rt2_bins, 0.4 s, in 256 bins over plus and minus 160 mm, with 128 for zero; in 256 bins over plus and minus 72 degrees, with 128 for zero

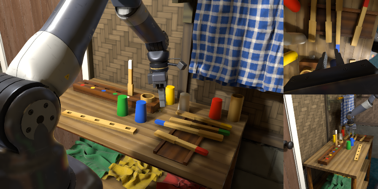R 594 -25 88, -2 -18 -98, -92 -37 9, 27. Base. Camera -135 -358 466, 79 46 -40, 51 -86 2

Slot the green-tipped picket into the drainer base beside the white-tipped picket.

0 128 71 116 182 146 107 193 128 128 128
